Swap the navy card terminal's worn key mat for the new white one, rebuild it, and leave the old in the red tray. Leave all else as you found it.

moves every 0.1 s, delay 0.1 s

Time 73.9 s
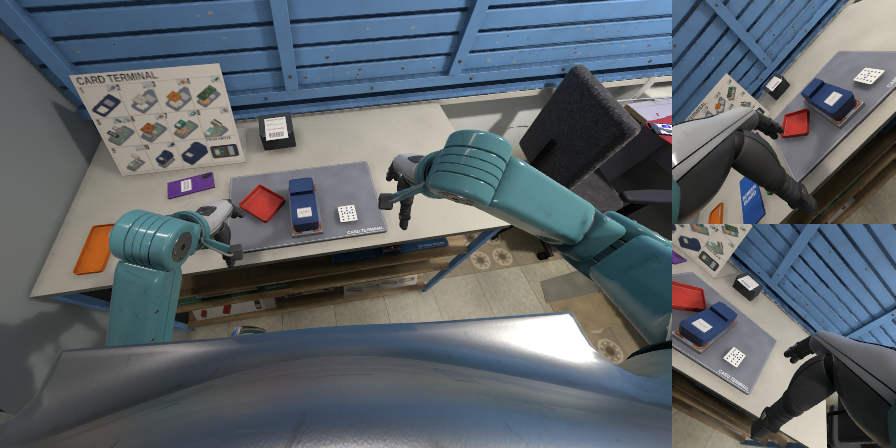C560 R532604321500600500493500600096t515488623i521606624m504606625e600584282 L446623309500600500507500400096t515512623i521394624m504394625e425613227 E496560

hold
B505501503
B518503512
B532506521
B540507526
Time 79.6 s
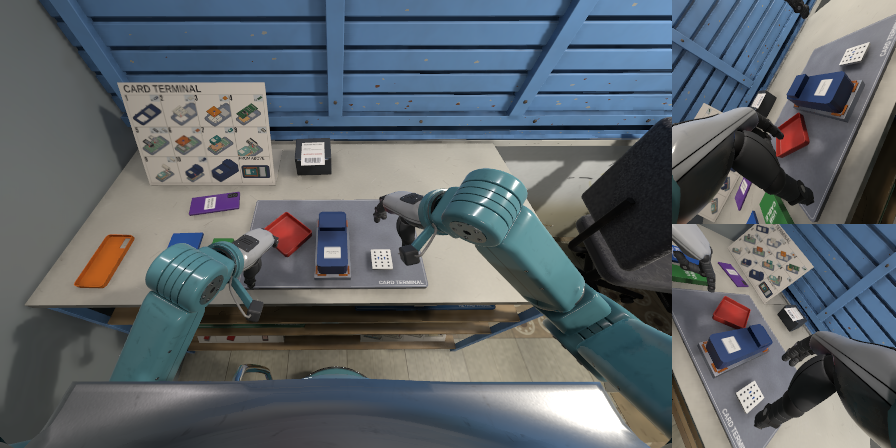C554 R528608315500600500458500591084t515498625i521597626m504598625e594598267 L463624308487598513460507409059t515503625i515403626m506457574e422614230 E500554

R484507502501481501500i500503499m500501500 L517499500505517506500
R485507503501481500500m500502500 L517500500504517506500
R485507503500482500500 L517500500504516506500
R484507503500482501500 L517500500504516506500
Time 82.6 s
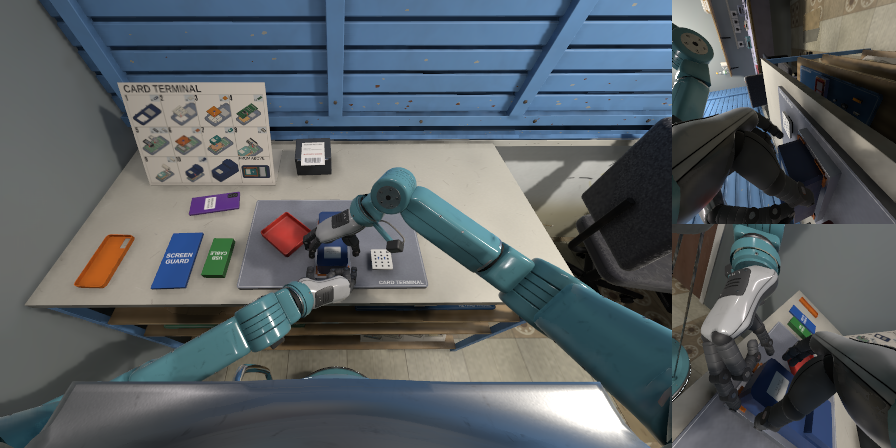C554 R500632318499600500400499500087t515496624i521598625m504598625e580596279 L499638310501558581400500500060t515504624i515402625m506456574e412611238 E500554

R499507500 L500509507
R500504500 L500505506
R500502500 L500503505
L500502503
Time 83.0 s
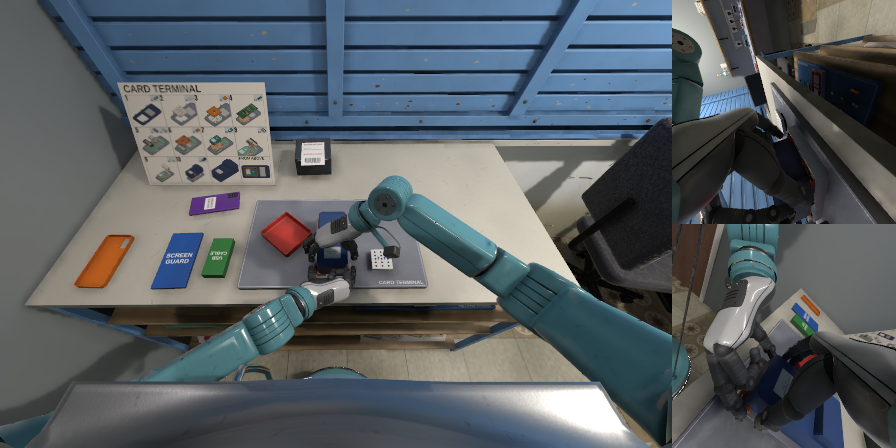C554 R499636318499600500400499500087t515496624i521598625m504598625e579597278 L499642312501553585400500500060t515504624i515402625m506456574e414611236 E500554

L500501502
hold
hold
hold
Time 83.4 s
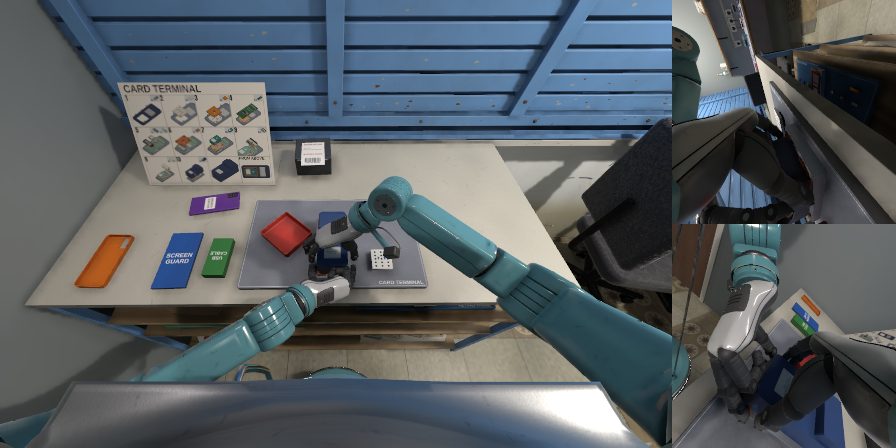C554 R499636318499600500400499500087t515496624i521598625m504598625e579597278 L499643313501553585400500500060t515504624i515402625m506456574e414611237 E500554

hold
Rt500507500i500495500m500494500
Rt500512500i500489500m500489500
Rt500512500i500489500m500488500
Rt500504500i500498500m500499500
Rt500515500i500492501m500497500
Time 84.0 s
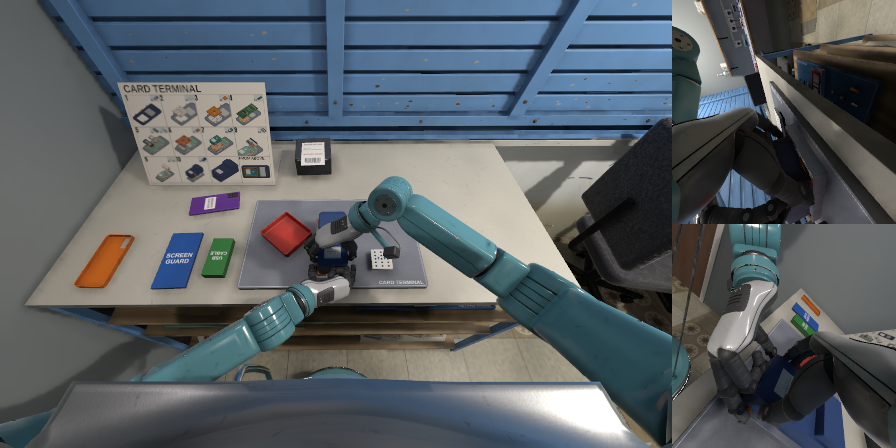C554 R499636318499600500400499500071t515504624i521590625m504590625e579597278 L499643313501553585400500500060t515504624i515402625m506456574e414611237 E500554

Rt501530497i499483500m500491499
Rt502540494i499475499m500487499
Ri499475498m500487498
R499499500t503540492i500472497m500484498
R499498501499499501500
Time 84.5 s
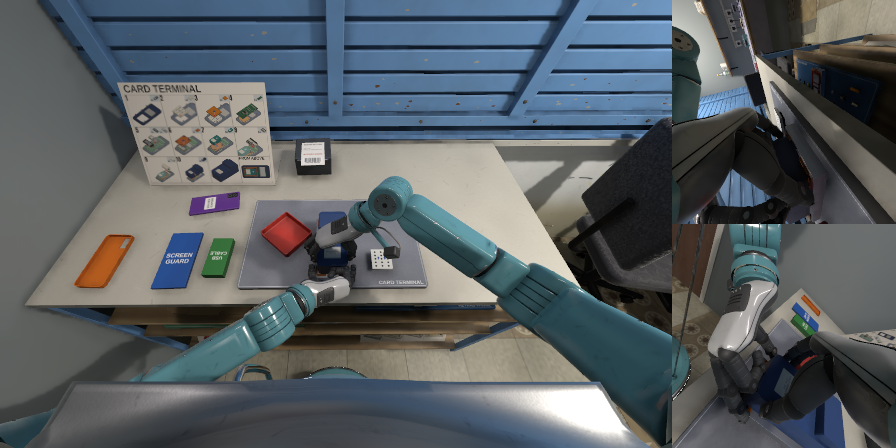C554 R499636318499600500400499500068t515507625i521590626m504590625e579597278 L499643313501553585400500500060t515504624i515402625m506456574e414611237 E500554

R500497501497499501500 L500500500501500500500
R500495501i499473497
R499496501498500500500
R499497500
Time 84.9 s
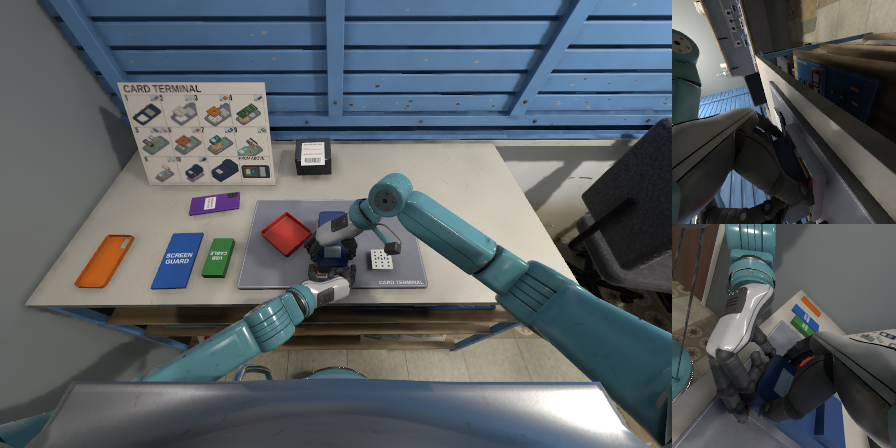C554 R499635318499600497400499499068t516507625i521589626m504590625e579596278 L499643313500553585400500500060t515504624i515402625m506456574e414611236 E500554

Rt502539492i499474497
hold
Rt502538492i500475497m501486498
Rt502537493i500476498 Lt500497500i500503500
Rt501535494i500477498m501487498 Lt500491500i500509500
Rt501531496i500480499m500488499 Lt500488500i500512500
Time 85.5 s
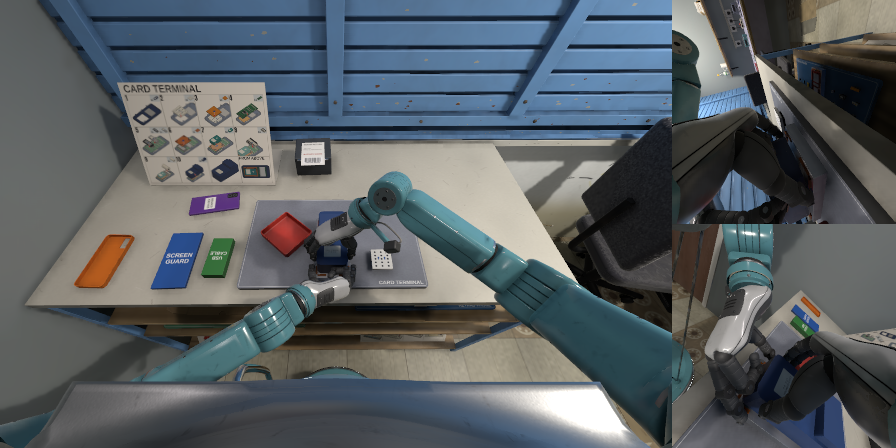C554 R499635318499600496400499499068t516507625i521589626m504590625e578596279 L499643313500553585400500500059t515504624i515403625m506456574e414611236 E500554

Rt501528496i500482499m500489499 Lt500497500i500503500
Rt501527497i500483499m500490499 Lt500486500i500513500m500500498
Rt500526497 Lt501471498i502528498m500500497
Rt501529496i499482499m500489499 Lt502459494i503539494m500500497
R500498500t501532496i499480499 Lm500500497
R500497500t501533495i499479499m500488499 L500501500t502458492i503540492m500500497
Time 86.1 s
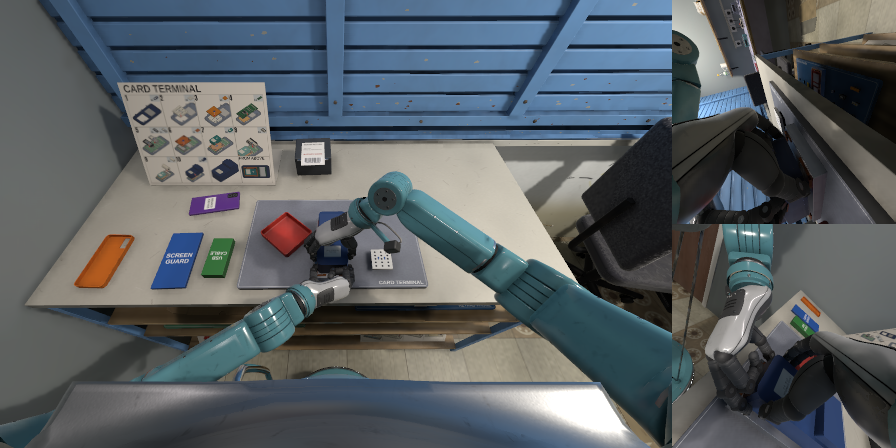C554 R499635318499600496400499500068t515506625i521589626m504590625e579596279 L499643313500553585400500500046t515495625i515413626m506456572e414611236 E500554

R500496500 L500502500t503458492m500500497
R500496500t502534495 L500503500m500500497
R500497500
L500502500m501500497
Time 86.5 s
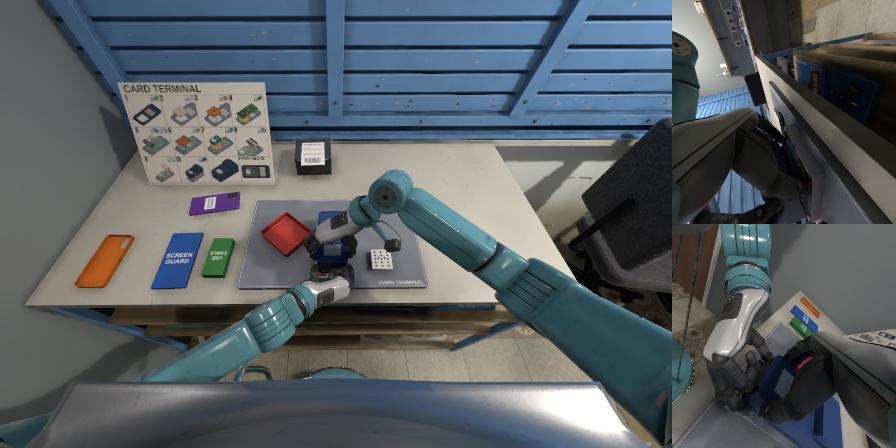C554 R499633318499600496400499499068t515506624i521589626m504590625e579596279 L499644313500553585400500500045t515495625i514413626m506456568e414612236 E500554

R500497499
R500497499 L500503500m500500497
hold
hold
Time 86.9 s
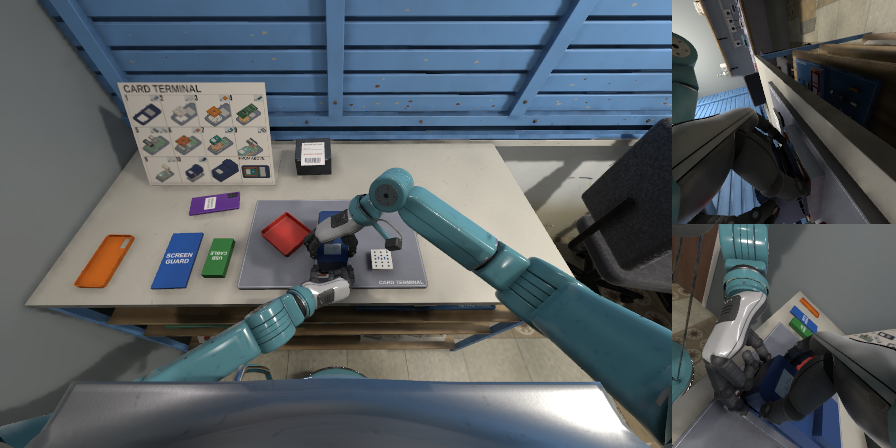C554 R499632318499600496400499500068t515507624i520589626m504590626e579595280 L499644313500552585400500500045t514495625i514413626m507456565e414612236 E500554

Lm500499498
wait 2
R499494498502500500500 L500501501
R499489497504500501500 L500500501
R499483498 L500499501
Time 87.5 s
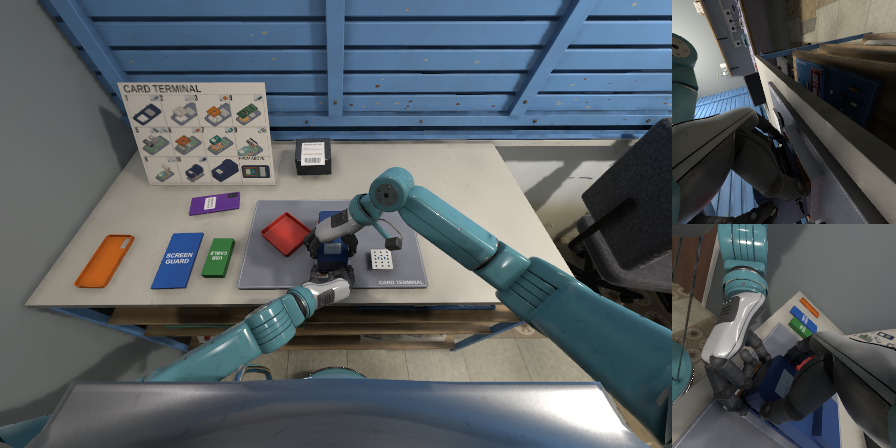C554 R499632318499600497400499500068t515507624i520589626m504590626e579595280 L499644313500553585400500500046t514495625i514413626m506455562e414612236 E500554

R500479499502500500500 L500498501
R501480500i500478498m501487498
R500485500
R500491500
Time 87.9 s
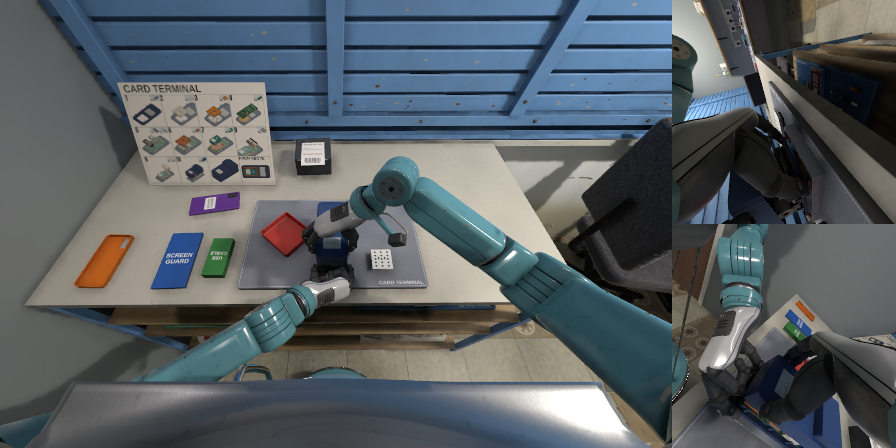C554 R499624318498600501400498500068t515507624i521589626m504590626e580594281 L499643313500553585400500500046t515495625i514413626m506455562e414612236 E500554

R500494500
hold
hold
Rt502533495i499480499m500488499
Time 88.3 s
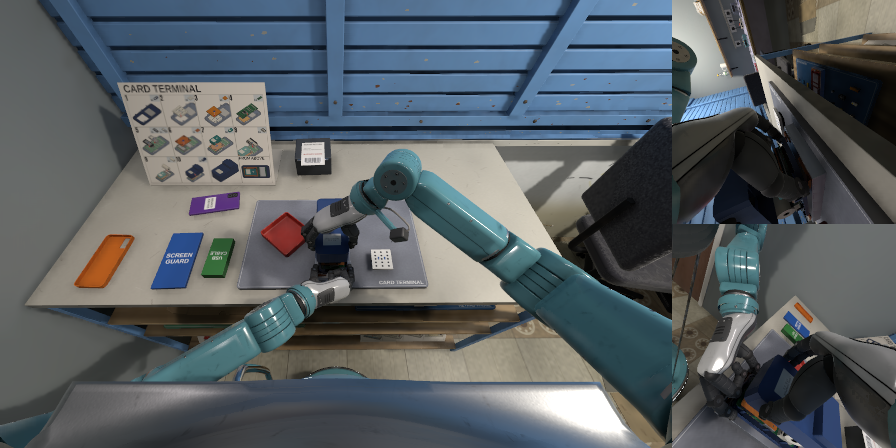C554 R499621318498600500400498500068t515506625i521589625m505590625e580593282 L499643313500553585400500500046t515495625i514413626m506455562e414612236 E500554

Lt503460492i505539492
hold
hold
L500500500t501479499i501520499
Lt500500501i499500500
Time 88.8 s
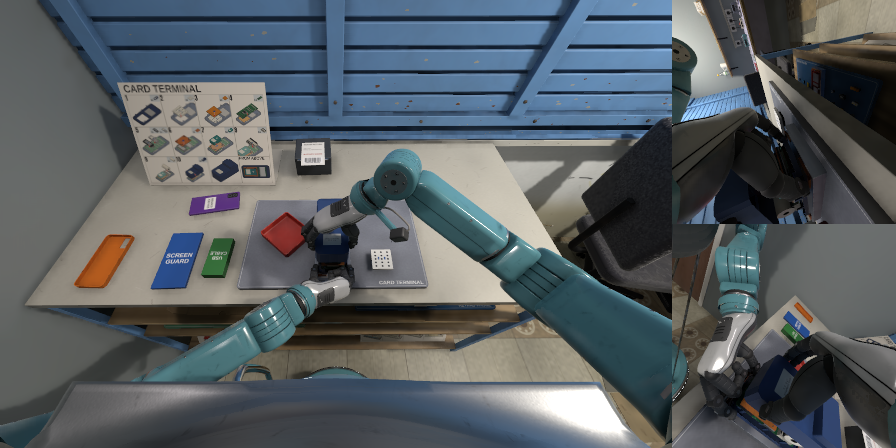C554 R499621318498600500400498500068t515506624i521589625m504590626e580593282 L499643314500553585400500500046t515495624i516413626m506455562e414612236 E500554

Lt500501500i499499500
Lt500501500i499499500
Lt500501500i499499500
Lt500502500i499498500
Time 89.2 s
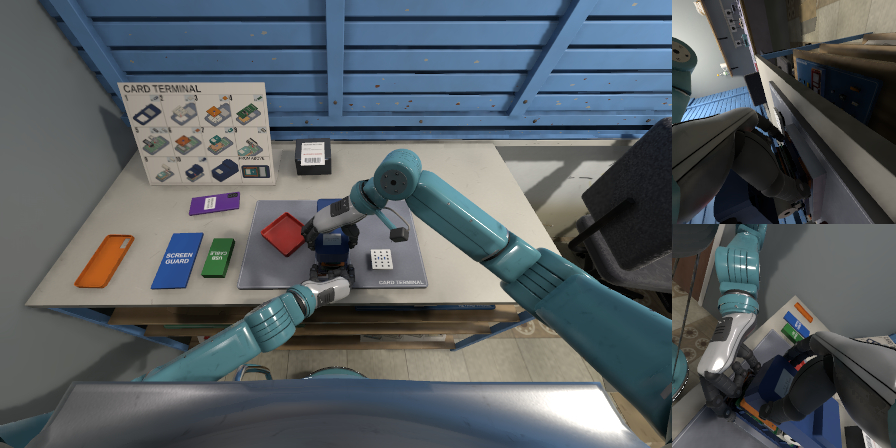C554 R499621318498600500400498500068t515506624i521589625m504590626e580593282 L499643314500553585400500500050t515497625i515410626m506455562e414612236 E500554

Lt500509500i500491500m500501504
Lt500510499m500501506
Lt500505500i501496500m500500506
Lm500500506
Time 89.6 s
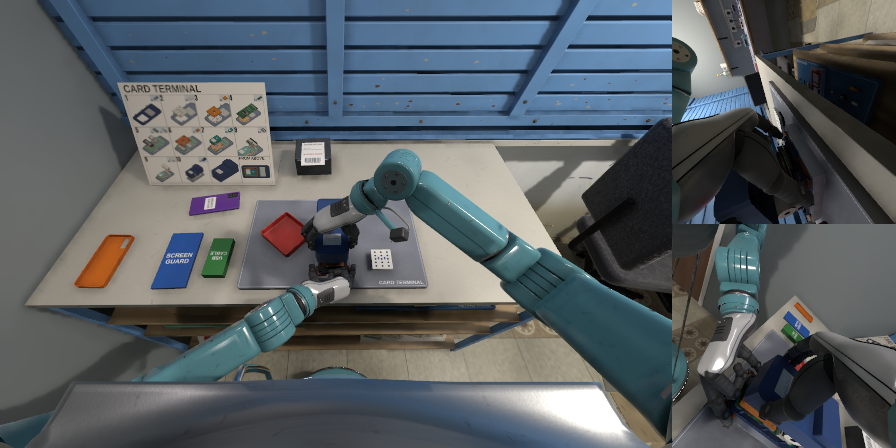C554 R499621318498600500400498500068t515506624i521589625m504590626e580593282 L499643314500553585400500500062t515506624i514401626m506456567e414612236 E500554

R504497502 L500497497499500500500m500500506
R512494505 L500491493498500500500
R524494509 L499485493495500500500m500500503
R536498513501500500500 L497480498489500500500
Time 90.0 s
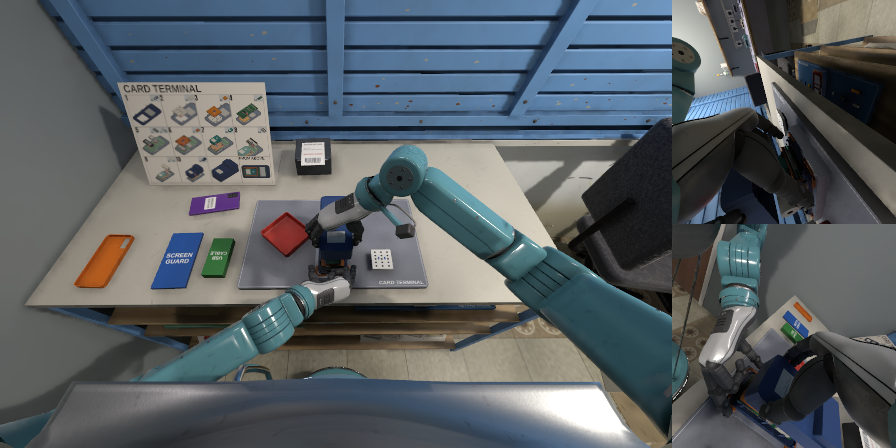C554 R503619319498600501400498500068t515506624i521589625m504590626e582592282 L499641312501555584400501500061t515505625i515402626m506456573e414611236 E500554

R545503516t503532495m500488498 L496478504484500500500
R548506518501500499500 L497478507482500499500
R548506518 L497480509482500500500
R547505518501501499500 L497482511482500500500
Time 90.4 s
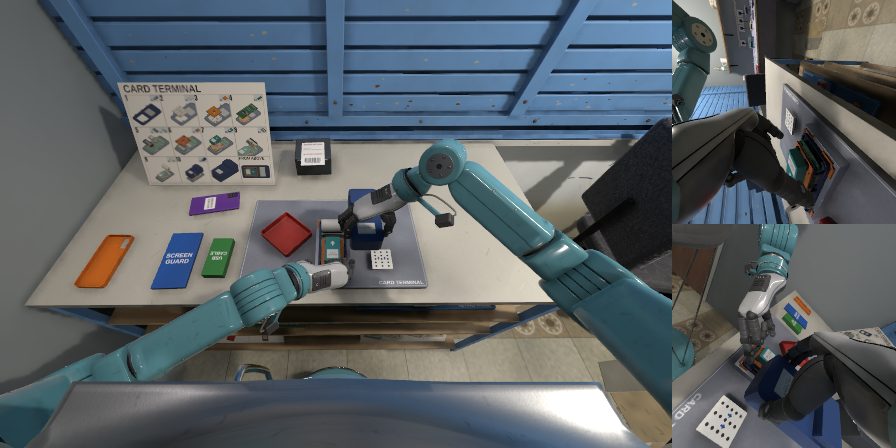C554 R521621326499600502400499500068t516506624i521589625m504589625e592589279 L498632313501572570400501500061t515505625i515402626m506456574e410608247 E500554

R547506518502501500500 L499485515482500500500
R547509517 L500489520482500500500
R542517515501500499500t501531496m500489499 L500493523482500500500
R532530512 L501496527483500499500
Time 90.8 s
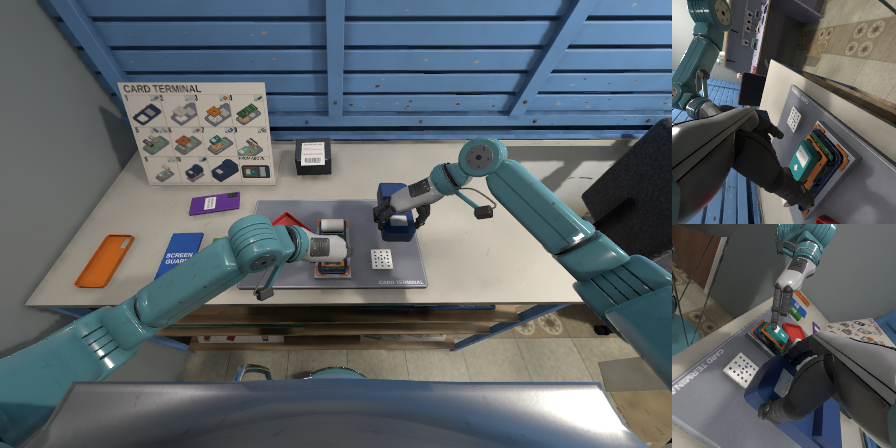C554 R541624334499600504400499500068t516506624i521589625m504589625e601586275 L497628319501587549400501500061t515505625i515402626m506456574e412603263 E500554

R520537508 L502498529483500499500
R509536504 L503499530482500500500
R502528501 L503500530482500500500
R500516500 L502500531482500500500
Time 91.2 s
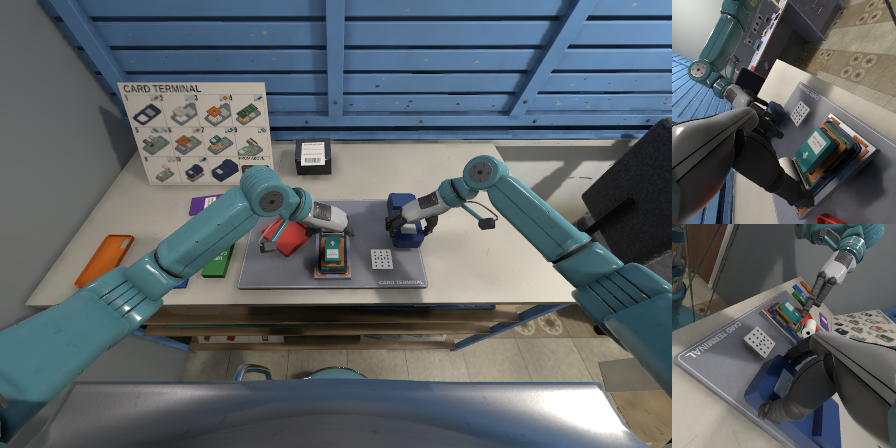C554 R549639336499600504400499500068t516506625i521589625m504589625e601588273 L498627330501597525400501500061t515505625i515402626m506456574e418597276 E500554

R500508499 L502500528484500499500
R500504500501501500500 L502500524487500499500
R499503500 L501501516491500500500
L500500508495499500500
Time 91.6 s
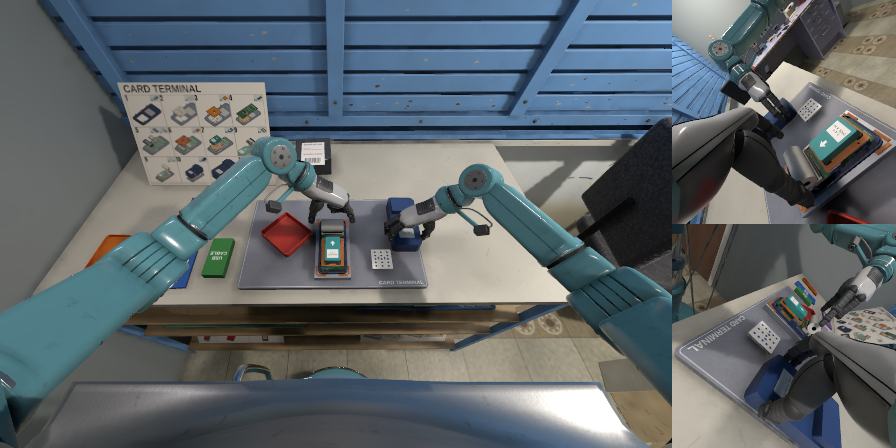C554 R549642336499600505400499501068t516506625i521589625m504589625e600590273 L499627340502600503400502500061t515505625i515402626m506456574e429589287 E500554

L500500503
hold
R500500500
hold
hold
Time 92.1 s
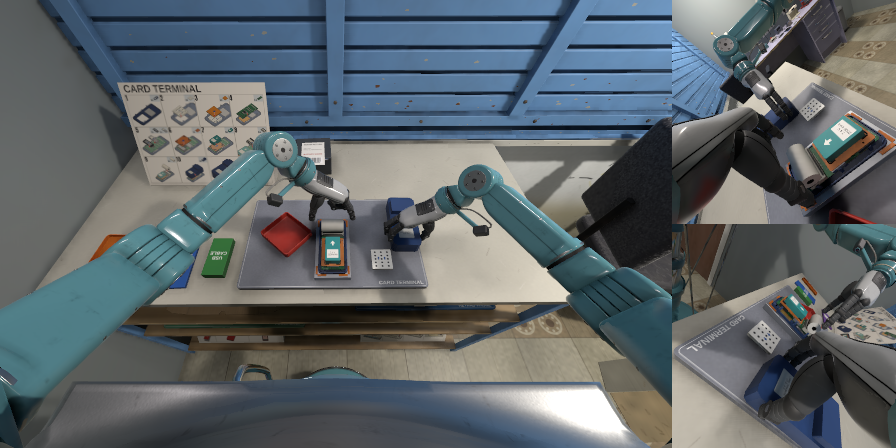C554 R548642336500600505400499501068t516506625i521589625m504589625e600590272 L499627342502600500400502499061t515505625i515402626m506456574e431587289 E500554

hold
Rt500516499i500490500m500494499 Lt500496500i500504500
Rt499500500i500499500m500499500 Lt500490500i500508500
Rt500499500i500501500m500501500 Lt500493501i500507501m500500499
Rt500499500i500502500m500502500 Lt500502499i500498499m499500500
Rt500499500i500502500m500503500 Lt500499499i500501499m500500501
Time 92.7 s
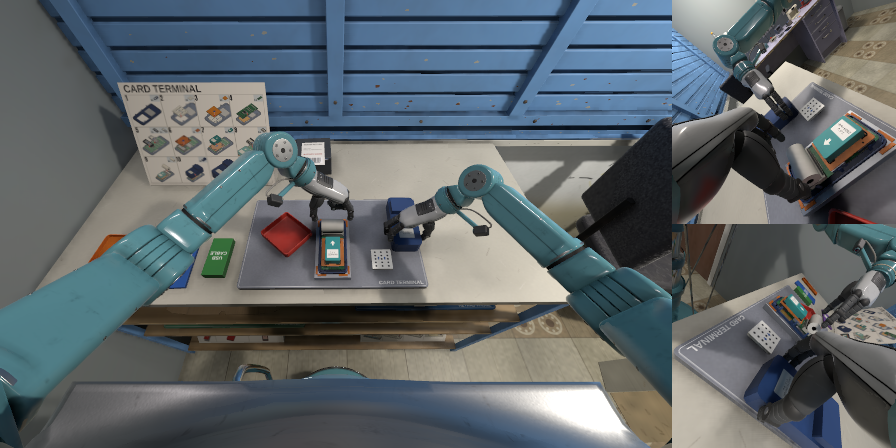C554 R548642336499600505400499501072t516503624i521590625m504591625e600590272 L499627342502600500400502499050t515498625i515410626m506456574e431588289 E500554

Rt500498500i500503500m500503500 Lt500500499i500500499m500500501
Rt500491500i500508500m500507500 Lt500497500i500503500
Rt500493500i500506500m500505500 Lt500489500i500512500m500500499
Ri500502500m500503500 Lt501476499i501524499m500500497
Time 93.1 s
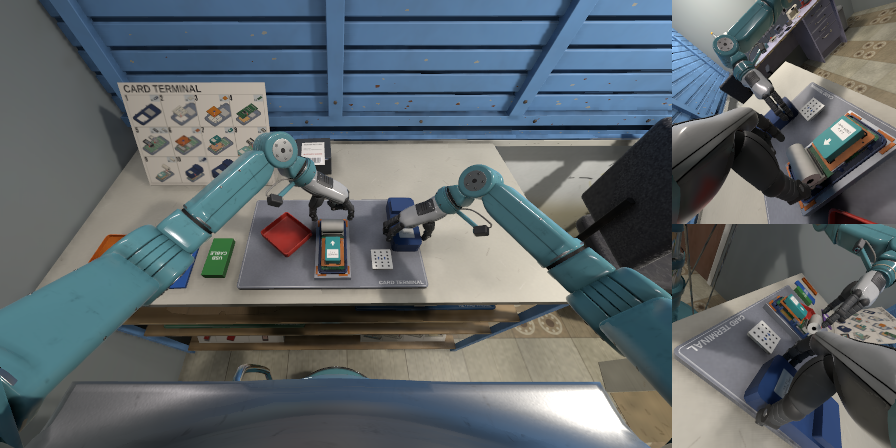C554 R548642336499600505400499501084t515498625i521597626m504596625e600590272 L499627342502600500400502499049t515497624i515410626m506456575e431588289 E500554

Ri500499500 Lt500497500i500502500m500500499
R500494500 L500503500t500508500i500489500m500500501
R500482500t500501500 L500509500
R500474500 L500513499500500501500
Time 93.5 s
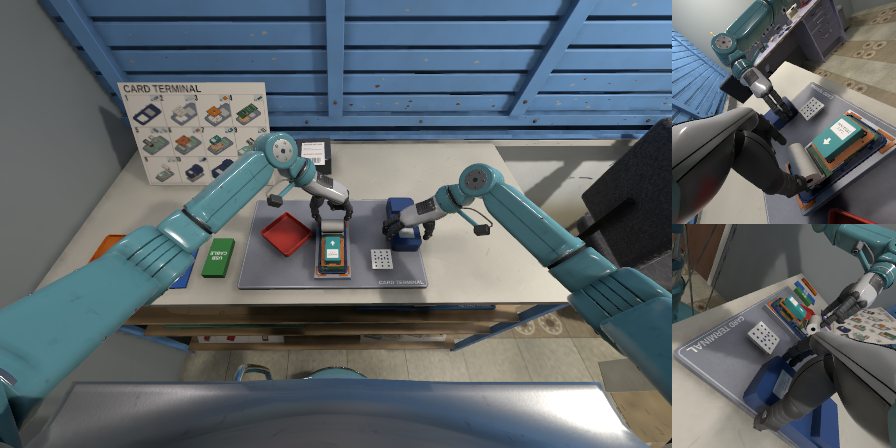C554 R548641336499600505400499501087t515496624i521597626m504597625e600590272 L499628342502600500400502499041t515491625i515414626m506456574e431588289 E500554

R500473500 L500512499
R500480500 L501508500
L501504500
L500501500
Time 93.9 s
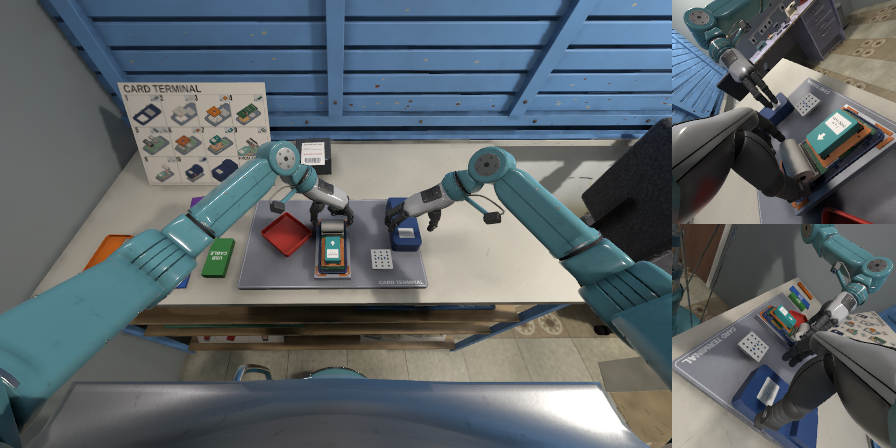C554 R548631336499600505400499501086t516497624i521597625m504597625e603587273 L499633341501600500400501499048t515496625i515411626m506456574e432589288 E500554

hold
R500500500
hold
Rt499499500i499502500m500494499
Rt500496500i498504500m500472492
Rt500493499i496507499m501452471
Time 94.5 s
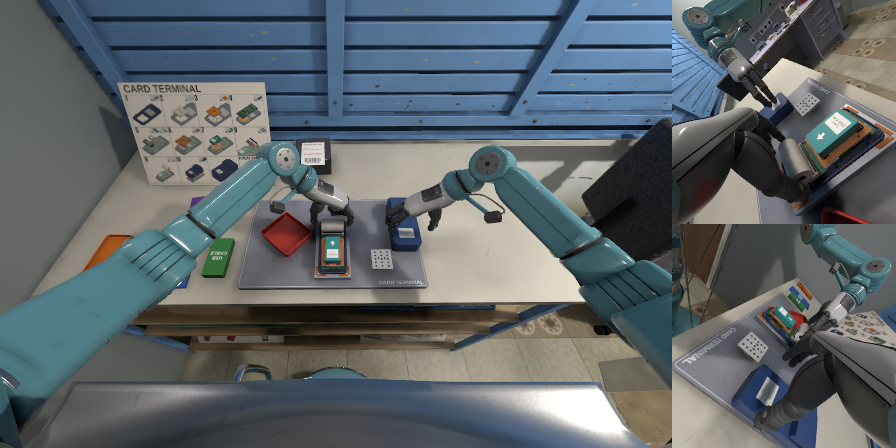C554 R548631336499600505400499501085t515496624i521598625m504594625e603587274 L499633341501600500400501499048t515496625i515411626m506456574e432589288 E500554

Rt500493498i495506498m502456455
Rt500495499
hold
Rm501498493
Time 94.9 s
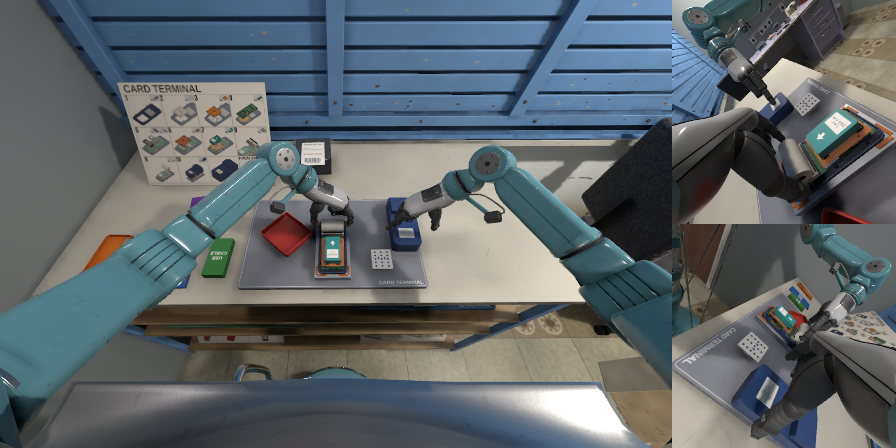C554 R548631336499600505400499501070t515488623i516602625m506544581e603587274 L499633341501600500400501499048t515496625i515411626m506456574e432589288 E500554

Rm500500495
Rt500503501i500498501m500500496 Lt500498500i500502500
Rt500508501i500492500 Lt500493500i500508500
Rt500511501i500489500 Lt500489500i500511500
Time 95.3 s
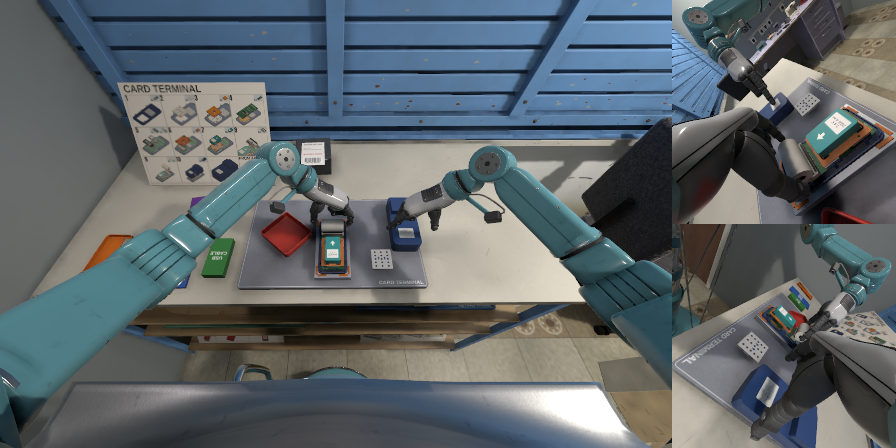C554 R548631336499600505400499501068t515489623i515600625m506544575e603587274 L499633341501600500400501499046t515495625i515412626m506456574e432589288 E500554

Rt500512500i500490499 Lt500489500i500510500
Rt500512500i500490500 Lt500498500i500503500m500500499
Rt500513500i500488500 Lt500496500i500505500m500500497
Rt500514500i500487500
